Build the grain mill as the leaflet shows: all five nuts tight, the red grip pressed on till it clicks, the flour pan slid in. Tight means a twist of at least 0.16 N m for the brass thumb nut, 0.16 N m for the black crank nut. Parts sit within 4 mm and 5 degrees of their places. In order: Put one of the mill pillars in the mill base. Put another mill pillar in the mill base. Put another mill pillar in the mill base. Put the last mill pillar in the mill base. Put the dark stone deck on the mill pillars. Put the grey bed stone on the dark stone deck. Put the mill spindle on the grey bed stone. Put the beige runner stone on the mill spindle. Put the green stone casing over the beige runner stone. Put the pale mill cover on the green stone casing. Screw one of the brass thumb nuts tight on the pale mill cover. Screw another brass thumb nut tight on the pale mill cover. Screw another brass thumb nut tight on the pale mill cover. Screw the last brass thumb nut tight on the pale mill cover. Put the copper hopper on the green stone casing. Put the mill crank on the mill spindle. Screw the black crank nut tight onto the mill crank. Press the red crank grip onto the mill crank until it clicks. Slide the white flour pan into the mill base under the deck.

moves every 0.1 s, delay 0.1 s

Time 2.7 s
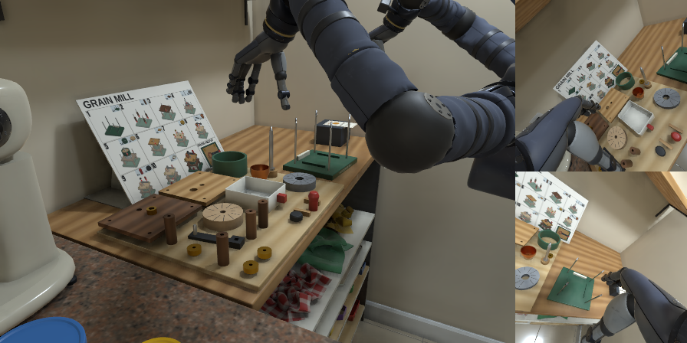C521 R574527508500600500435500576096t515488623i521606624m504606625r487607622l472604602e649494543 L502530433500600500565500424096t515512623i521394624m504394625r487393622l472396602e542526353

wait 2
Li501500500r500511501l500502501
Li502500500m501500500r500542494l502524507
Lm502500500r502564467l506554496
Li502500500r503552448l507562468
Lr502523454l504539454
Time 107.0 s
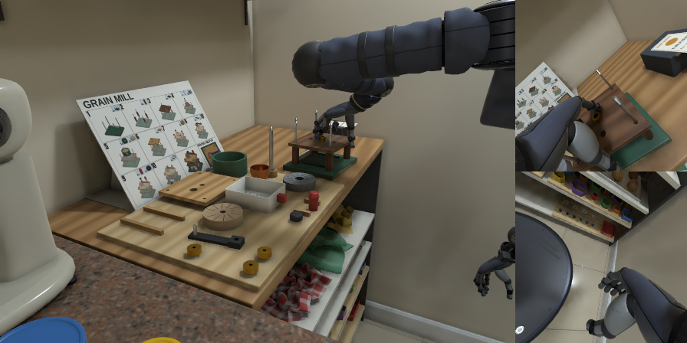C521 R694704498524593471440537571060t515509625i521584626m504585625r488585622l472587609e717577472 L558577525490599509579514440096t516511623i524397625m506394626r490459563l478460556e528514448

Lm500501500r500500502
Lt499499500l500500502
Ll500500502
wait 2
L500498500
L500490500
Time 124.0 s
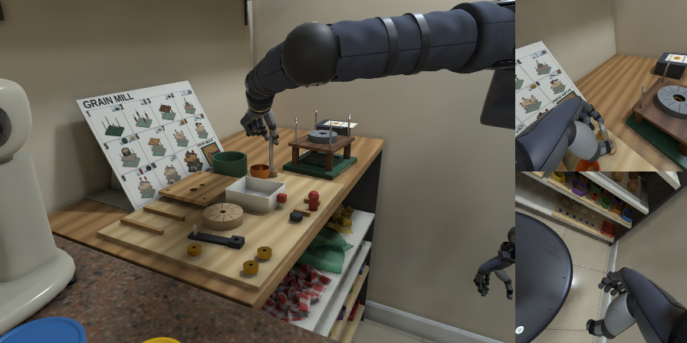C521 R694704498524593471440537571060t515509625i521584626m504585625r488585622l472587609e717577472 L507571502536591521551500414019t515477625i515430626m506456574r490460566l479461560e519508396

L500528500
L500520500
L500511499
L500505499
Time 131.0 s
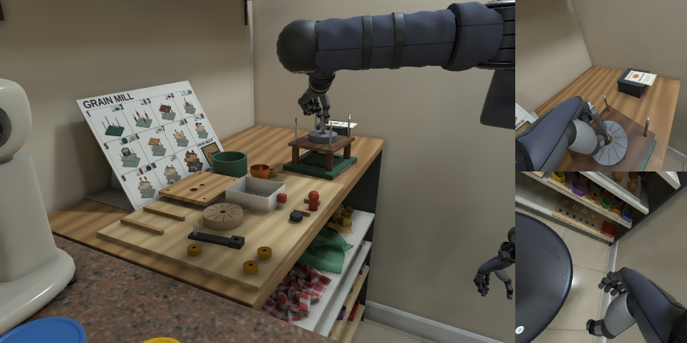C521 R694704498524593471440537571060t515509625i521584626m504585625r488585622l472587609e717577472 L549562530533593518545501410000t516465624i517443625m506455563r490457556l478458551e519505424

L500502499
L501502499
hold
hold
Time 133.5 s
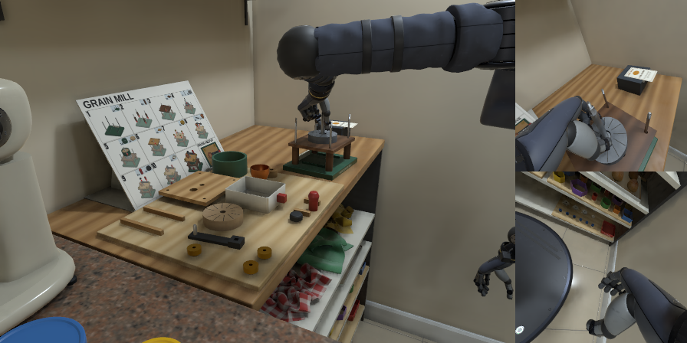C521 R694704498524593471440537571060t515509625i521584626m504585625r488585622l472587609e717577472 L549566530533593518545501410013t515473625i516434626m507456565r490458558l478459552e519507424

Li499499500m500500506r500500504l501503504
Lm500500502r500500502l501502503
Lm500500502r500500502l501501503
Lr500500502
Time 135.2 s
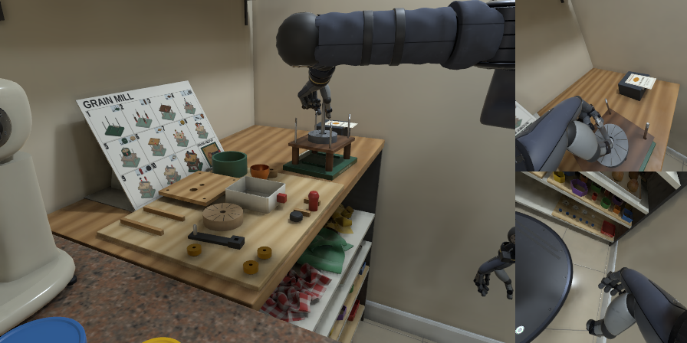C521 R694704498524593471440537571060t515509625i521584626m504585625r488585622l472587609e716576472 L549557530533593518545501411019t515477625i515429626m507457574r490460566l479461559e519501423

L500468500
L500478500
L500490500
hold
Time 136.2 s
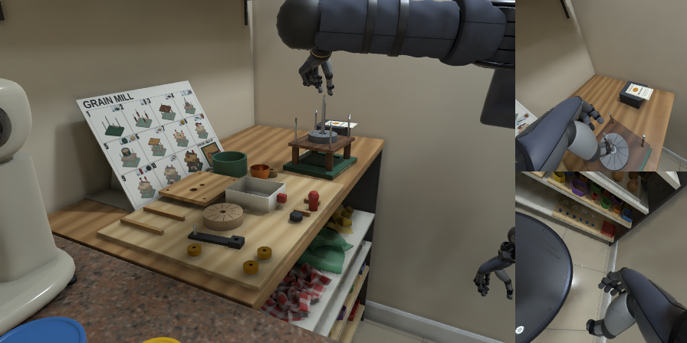C521 R694704498524593471440537571060t515509625i521584626m504585625r488585622l472587609e716576472 L549539530533593518545501410022t515479625i515426626m506457577r490460566l479461559e519494422

Lt500530498i505471497m498449545
Lt500522496i506481496m498448528
Li505491497m503465507
Lm503481500
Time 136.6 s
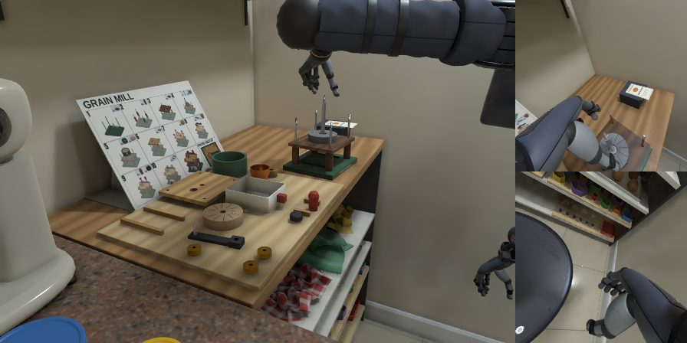C521 R694704498524593471440537571060t515509625i521584626m504585625r488585622l472587609e716576472 L549539530533593518545501410092t515509624i521398625m504406626r490460566l479461559e519494422

hold
hold
hold
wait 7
L499491499500498500500
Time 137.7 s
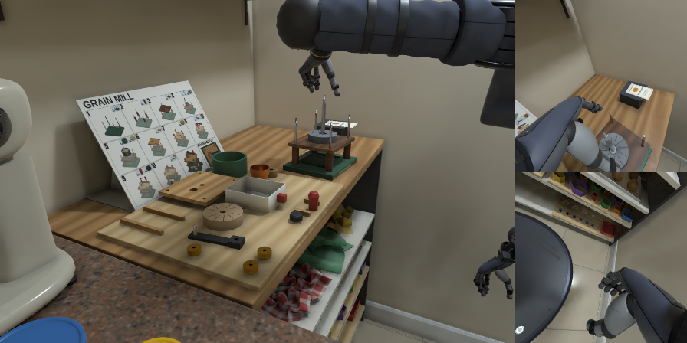C521 R694704498524593471440537571060t515509625i521584626m504585625r488585622l472587609e716576472 L549539530533593518545501410096t515512623i524399626m507394626r490460566l479461559e519494422

L497484495500496500500
L490487483500493500500
L482496471500489500500e497496468
L478511465500488500500e498501464
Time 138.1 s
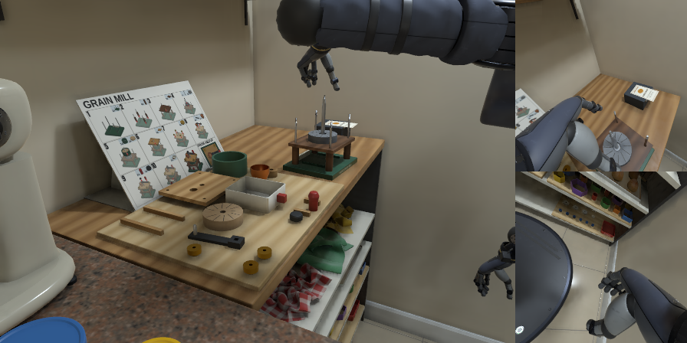C521 R694704498524593471440537571060t515509625i521584626m504585625r488585622l472587609e716576472 L546535525531593520552501415096t515512623i524399626m507394626r490460566l479461559e519493419

L477524463500488500500
L477530464500489499500
L477530465499489499500
L477528464499489500500
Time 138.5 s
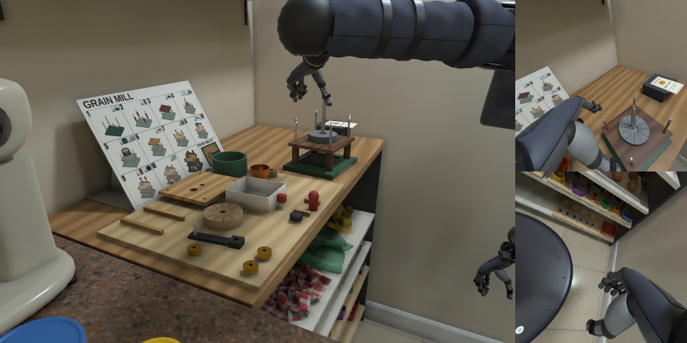C521 R694704498524593472440537571060t515509625i521584626m504585625r488585622l472587609e717577472 L536545510527593526566501425096t515512623i524399626m507394626r490460566l479461559e518496402

L477526462500488500500
L475523461500487500500
L474521460499487500500
L473518460499486500500
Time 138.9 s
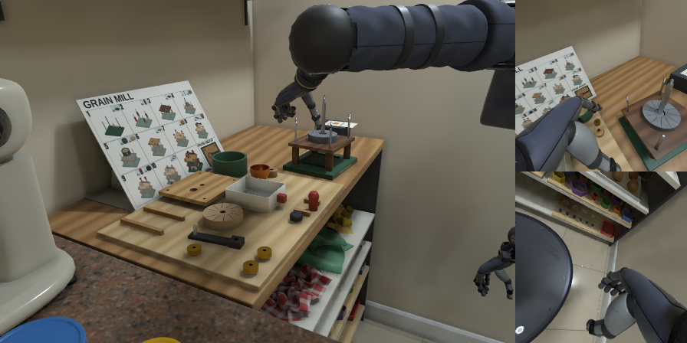C521 R694704498524593471440537571060t515509625i521584626m504585625r488585622l472587609e717577472 L525556493522593530579501439096t515512623i524399626m507394626r490460566l479461559e521501386

L473515460500486500500
L473513459500486500500
L472512459500485500500
L471511459499485500500
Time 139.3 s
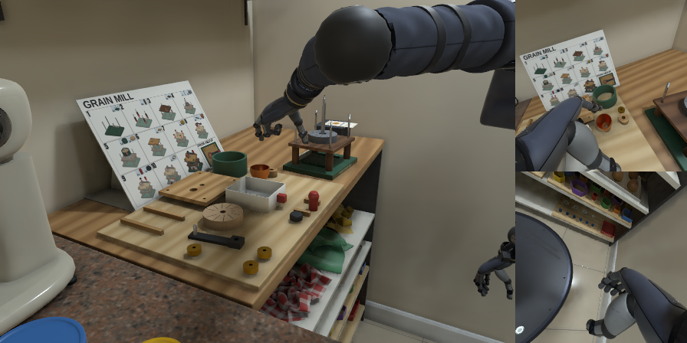C521 R694704498524593471440537571060t515509625i521584626m504585625r488585622l472587609e717577472 L513562475516593534590501457096t515512623i524399626m507394626r490460566l479461559e528503370

L470511459499484500500
L470510460500484500500
L470510460500484500500
L469510460500483500500
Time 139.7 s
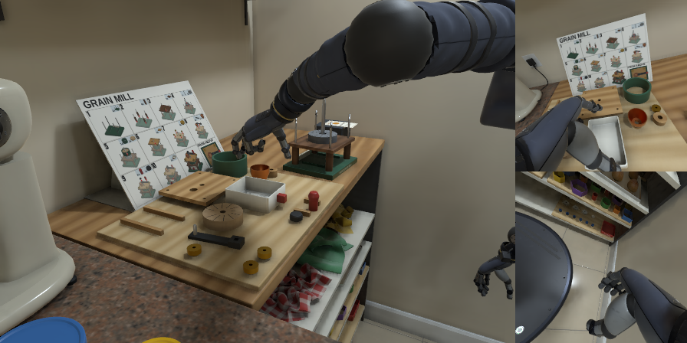C521 R694704498524593471440537571060t515509625i521584626m504585625r488585622l472587609e717577472 L500567458507593537598500480096t515512623i524398626m507394626r490460566l479461559e535502359

L469510461500483500500
L469512463499483500500
L470516464499484500500
L475524470500486500500
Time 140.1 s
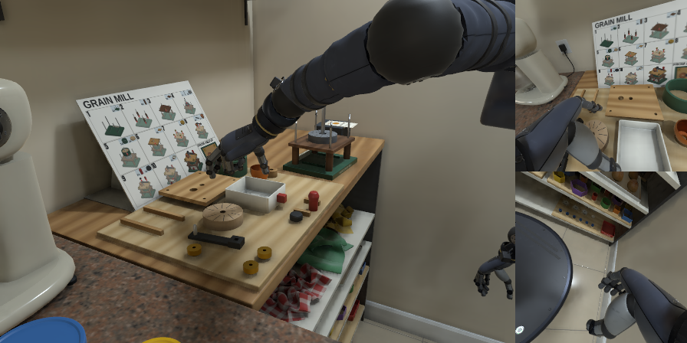C521 R694704498524593471440537571060t515509625i521584626m504585625r488585622l472587609e717577472 L486572441498593537600500505096t515512623i524398626m507394626r490460566l479461559e540501353

L481530478500490500500
L489527488500494500500
L496520495
L500510499
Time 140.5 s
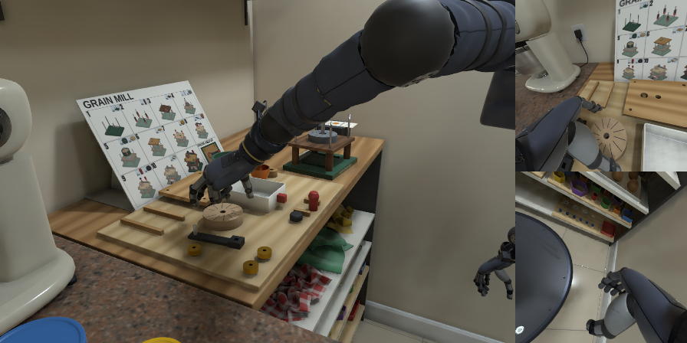C521 R694704498524593471440537571060t515509625i521584626m504585625r488585622l472587609e717577472 L479583432494593537598500518096t515512623i524398626m507394626r490460566l479461559e539501355

hold
hold
hold
hold
L498504501
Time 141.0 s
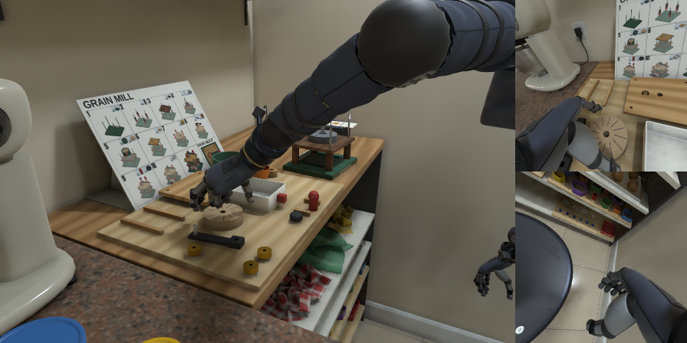C521 R694704498524593471440537571060t515509625i521584626m504585625r488585622l472587609e717577472 L479585432493593537598500518096t515512623i524398626m507394626r490460566l479461559e538502356

L496508502
L497512502
L499513501
L500512500
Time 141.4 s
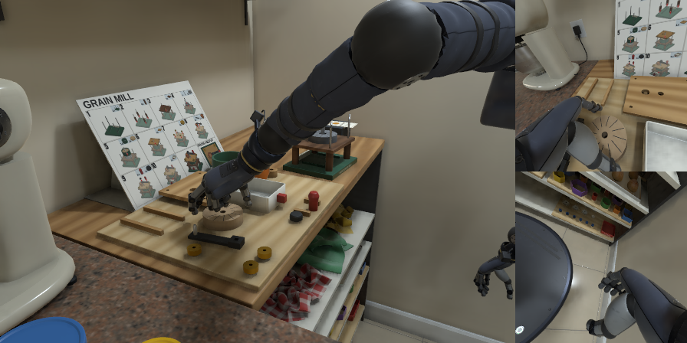C521 R694704498524593471440537571060t515509625i521584626m504585625r488585622l472587609e717577472 L478588433493593537598500518096t515512623i524398626m507394626r490460566l479461559e536503357

L501511499
hold
L500502500
hold
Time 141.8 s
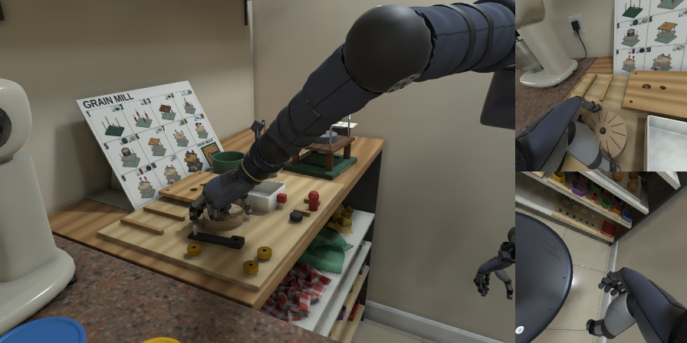C521 R694704498524593471440537571060t515509625i521584626m504585625r488585622l472587609e717577472 L478592433493593537598500518096t515512623i524398626m507394626r490460566l479461559e535504359

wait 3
Lt500489502i500504500m500507500
Li500509500m500512500
hold
Lt500494501i500496499m500499500
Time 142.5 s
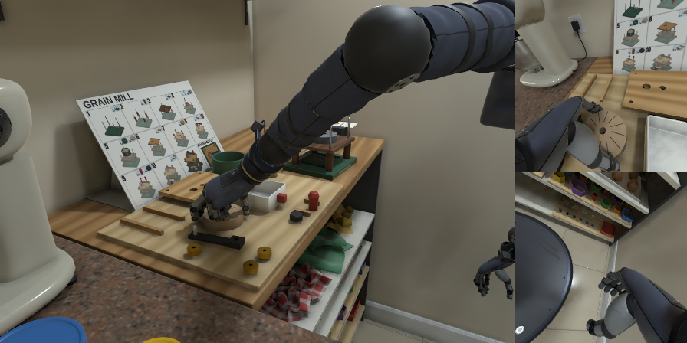C521 R694704498524593471440537571060t515509625i521584626m504585625r488585622l472587609e717577472 L478592433493593537598500518087t515505624i523404627m507402626r490460566l479461559e535504359

Lt501478502i500501501m500504500r500500498l500500499
Lt502462500i499511503m499512500r500500497l500500497
Lt502457497i499519503m499519499l501500497
Lt502460497m500520499r500500497
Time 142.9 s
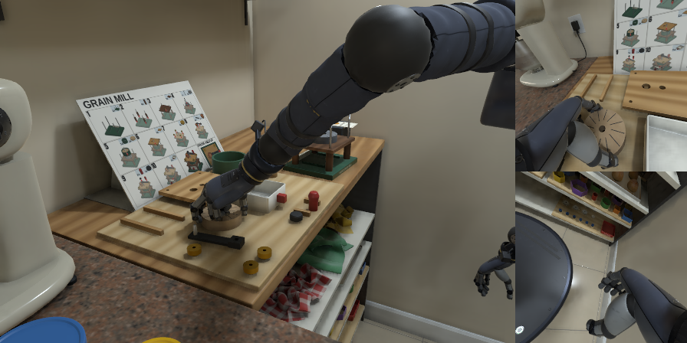C521 R694704498524593471440537571060t515509625i521584626m504585625r488585622l472587609e717577472 L478592433493593537598500518084t515499625i524401626m506401626r490460564l478461557e535504359

Lt502460495i499521502m500522498r500500497l501499498
Lt502459495l500500498
Lr500500497l500500498
Li498519502m500520499l500500498
L500498500r500499497l500499498
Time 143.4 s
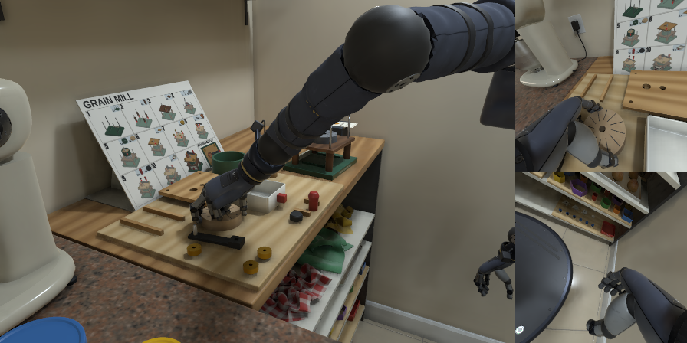C521 R694704498524593471440537571060t515509625i521584626m504585625r488585622l472587609e717577472 L478592433493593537598500518082t515500625i524402626m506402625r490460560l479460554e535504359

L500494500
L500489500
L500482501r500499498l500499498
L501477500
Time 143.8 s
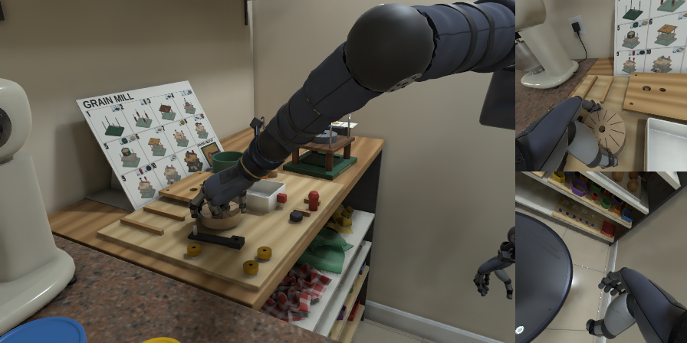C521 R694704498524593471440537571060t515509625i521584626m504585625r488585622l472587609e717577472 L478590433493593537598500518082t514499625i523402626m506402626r490459558l479459553e536503358

L501479500
L501485500r499499499
L500492500
hold
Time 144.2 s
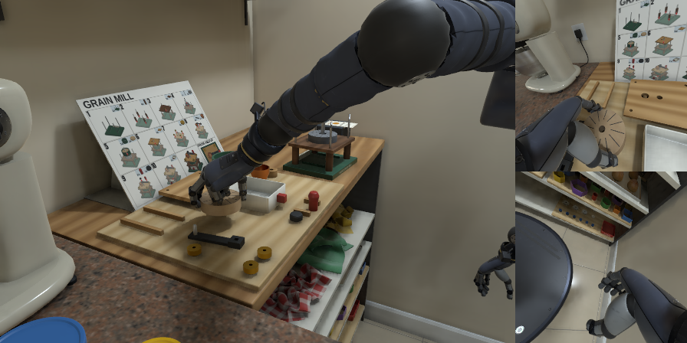C521 R694704498524593471440537571060t515509625i521584626m504585625r488585622l472587609e717577472 L478583433493593537598500518082t514499625i523402626m506402625r490458556l478458551e538501356

hold
hold
L502490501499501501500
L503480503499503501500
L508469508500506500500
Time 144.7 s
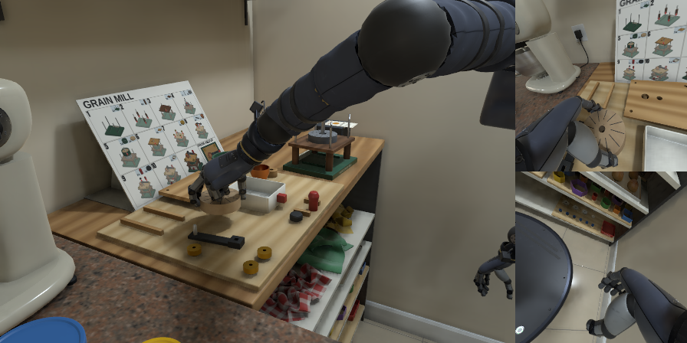C521 R694704498524593471440537571060t515509625i521584626m504585625r488585622l472587609e717577472 L478582433493593537598500518082t514499625i523402626m506402626r490458556l478458551e539501355

L516463514500508500500
L525466522500508500500
L531473529500508500500
L535482535500507500500
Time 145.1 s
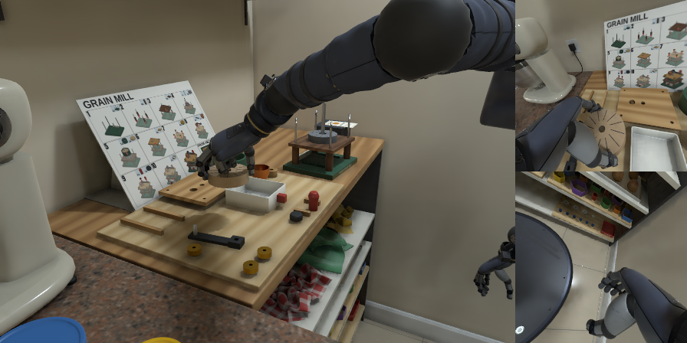C521 R694704498524593472440537571060t515509625i521584626m504585625r488585622l472587609e717577472 L484568439497593537600501508082t514499625i523402626m506402626r490458556l478458551e541499352

L536487537500507500500
L534489537500507500500
L533488538500507500500
L532486540500507499500
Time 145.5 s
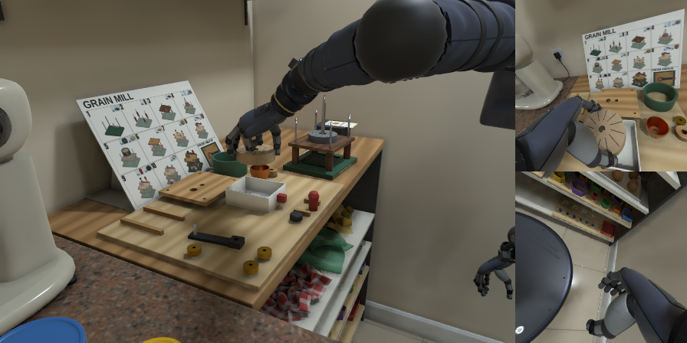C521 R694704498524593471440537571060t515509625i521584626m504585625r488585622l472587609e717577472 L499561454500593537600501497082t514499625i523402626m506402626r490458556l478458551e537501357

L531485540500508499500
L529484541500508500500e479503533
L528484541500508500500e480500538
L527483542501508500500e482501540
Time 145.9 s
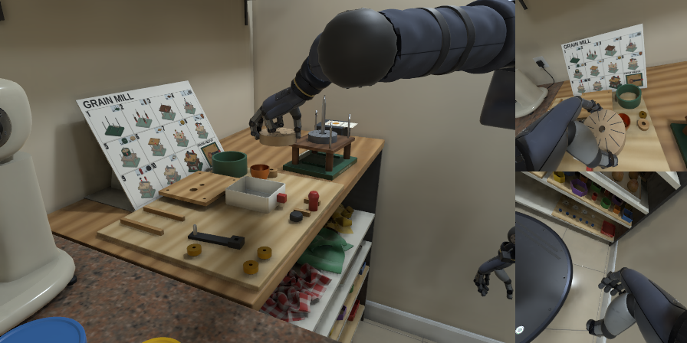C521 R694704498524593471440537571060t515509625i521584626m504585625r488585622l472587609e717577472 L513556472505593536599500486082t514499625i523402626m506402626r490458556l478458551e528504370

L527483542500508500500t501459496m501521499r500499500e483500542
L526481541500508500500e486497545
L526480541500508500500e489497546
L526478540500507500500e491495546
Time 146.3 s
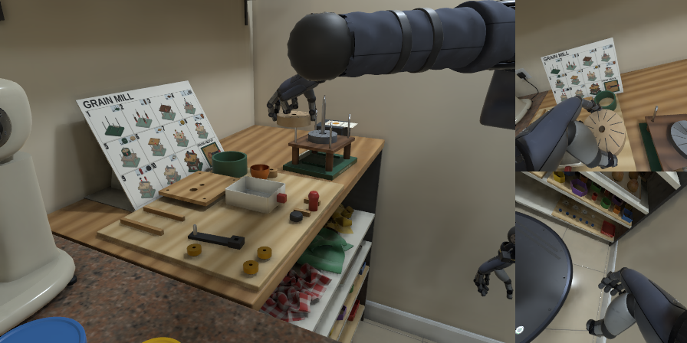C521 R694704498524593471440537571060t515509625i521584626m504585625r488585622l472587609e717577472 L524549490509593535597500474082t513499625i524402626m506402626r490457556l478458551e520503389

L526477539501506500500e495492547
L525475539501505500500t504459496e498489547
L525474538500504500500e501487548
L525473538500504500500
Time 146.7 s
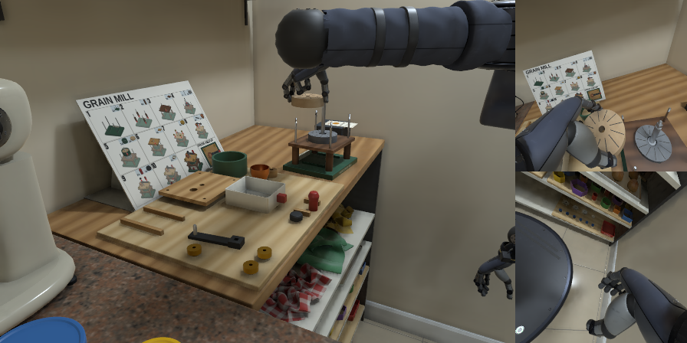C521 R694704498524593471440537571060t515509625i521584626m504585625r488585622l472587609e717577472 L535539508513593535594500465082t513499625i524402626m506402626r490457556l478458551e518500409

L525476538500505500500
L524488536500507500500
L521500532501508501500
L513510520501507500500t505459496
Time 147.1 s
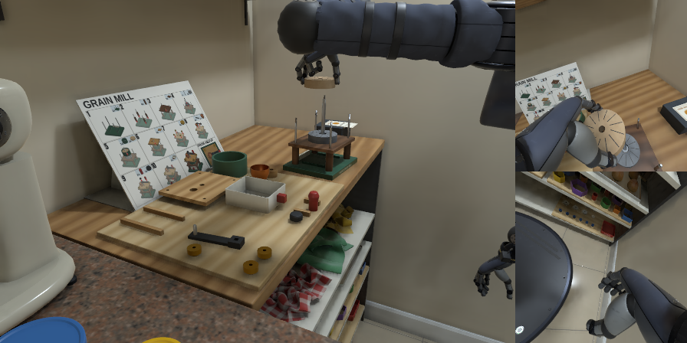C521 R694704498524593471440537571060t515509625i521584626m504585625r488585622l472587609e717577472 L546531524515593533591500458082t513499625i524402626m506402626r490457556l478458551e520496429

L505513507501505500500e501506504
L500509500e499501497
Le500499499
hold
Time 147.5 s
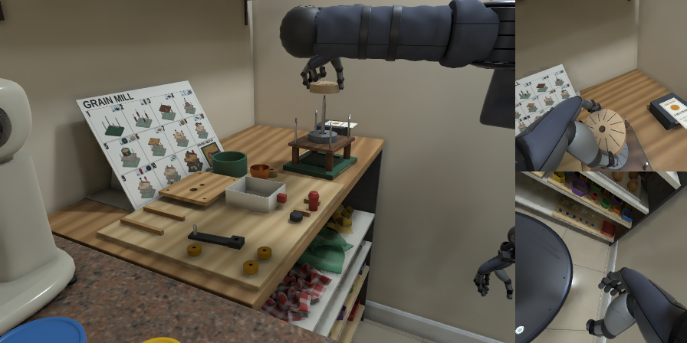C521 R694704498524593471440537571060t515509625i521584626m504585625r488585622l472587609e717577472 L550536530518593532587500451082t515500625i524402626m506402626r490457556l478458551e521498433

hold
L500502499
L500505499500501500500
L500507499
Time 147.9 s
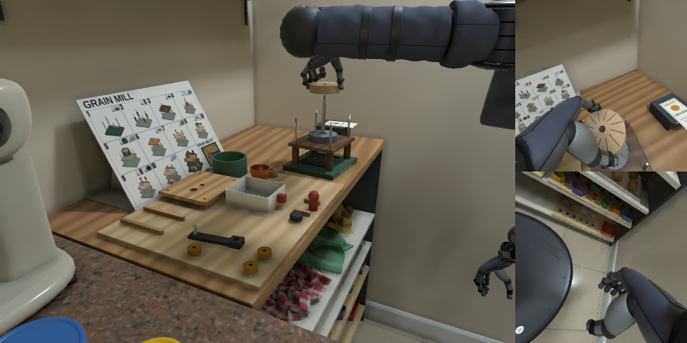C521 R694704498524593471440537571060t515509625i521584626m504585625r488585622l472587609e717577472 L550536530517593532587501451082t515500625i524402626m506402626r490457556l478458551e521498433

L500506499499500500500
L501506499499500499500
L501506500
L500506500
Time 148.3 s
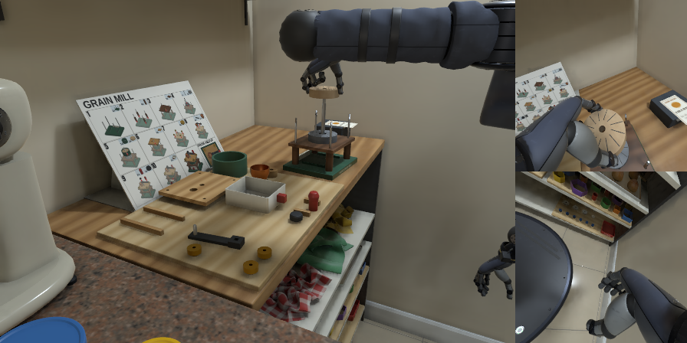C521 R694704498524593471440537571060t515509625i521584626m504585625r488585622l472587609e717577472 L550539530518593531587500450082t515500625i524402626m506402626r490457556l478458551e521500433

L500505499
hold
hold
hold
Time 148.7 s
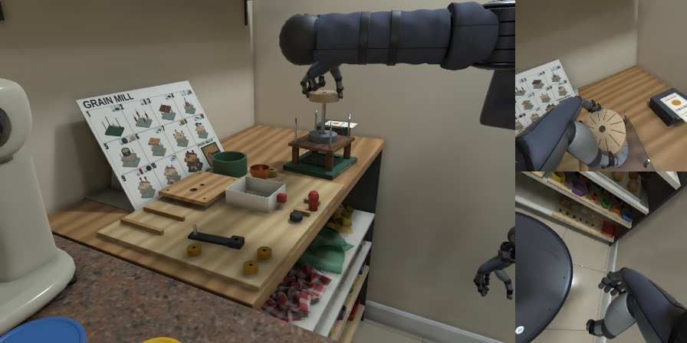C521 R694704498524593471440537571060t515509625i521584626m504585625r488585622l472587609e717577472 L550542530519593531587499450082t515500625i524402626m506402626r490457556l478458551e521502432

hold
L500503500
L500506500
L500507499
L500506499
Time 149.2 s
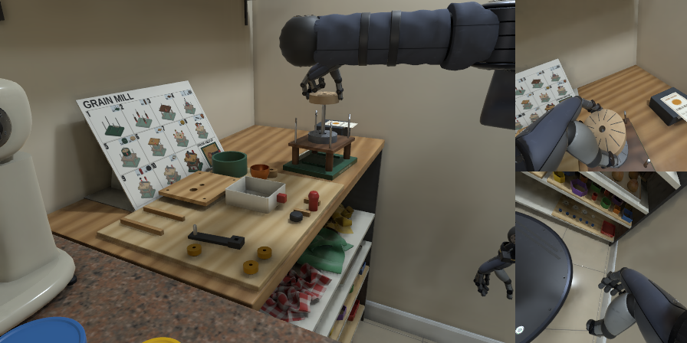C521 R694704498524593471440537571060t515509625i521584626m504585625r488585622l472587609e717577472 L550543530519593531587499450082t515500625i524402626m506402626r490457556l478458551e521503432

hold
hold
hold
hold
hold
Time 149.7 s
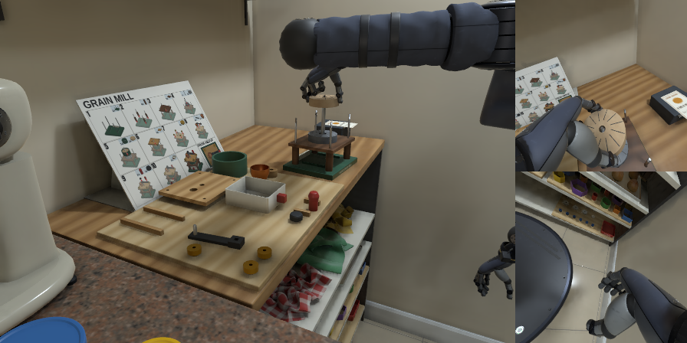C521 R694704498524593471440537571060t515509625i521584626m504585625r488585622l472587609e717577472 L550545530519593531587499450082t515500625i524402626m506402626r490457556l478458551e521504432

hold
Lt502460495i498519502
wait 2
L501506499
L501515499
L500524499e501511500
L500529500e501512500
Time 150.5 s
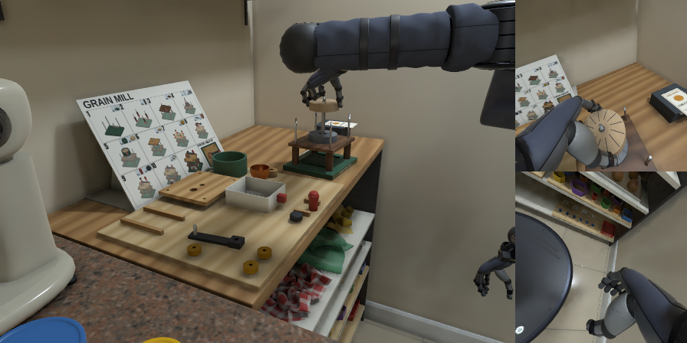C521 R694704498524593471440537571060t515509625i521584626m504585625r488585622l472587609e717577472 L550550529519593531587499450082t514499625i524402626m506402626r490457556l478458551e521506432

L500531500e501515499
L500529500e502513501
L500522499
L501515499
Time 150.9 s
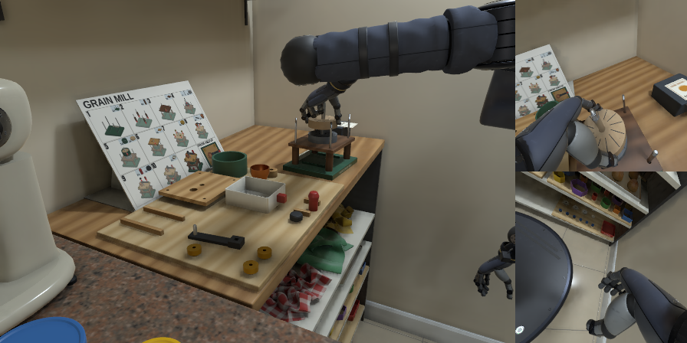C521 R694704498524593471440537571060t515509625i521584626m504585625r488585622l472587609e717577472 L550563530519593531587499450082t514499625i524402626m506402626r490457556l478458551e522511432

L500509499t503461496i498518502
L500506500
L500503500
hold
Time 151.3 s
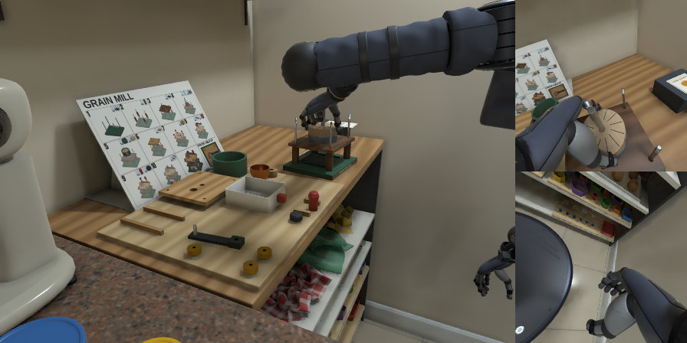C521 R694704498524593471440537571060t515509625i521584626m504585625r488585622l472587609e717577472 L550568530519593531587499450082t514500625i523402626m506402626r490457556l478458551e522514432

hold
Lt501480500i499509501m500511500
Lt500501500i500501500m500501500
Lt500502500i500499500m500499500
Lt500502500i500498500m500497500
L501500499t501502500i500496499m500496500
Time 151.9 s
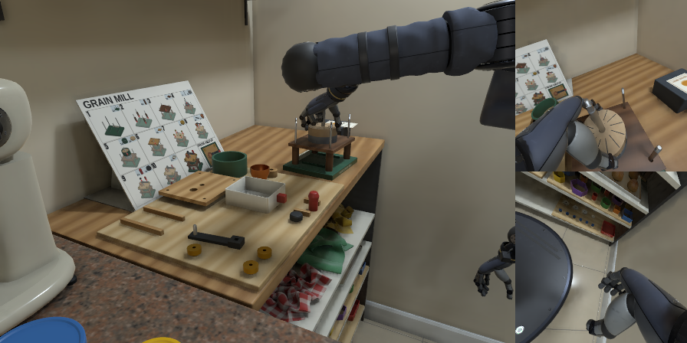C521 R694704498524593471440537571060t515509625i521584626m504585625r488585622l472587609e717577472 L550568530519593531587499450087t514503624i524401626m506401626r490457556l478458551e522514432

Lt501508499i500496499m500494500r500501502l500501501
Lt501509499i500496499r500500504l501503503
Li500497499r500502506l501502505
Lr500501503
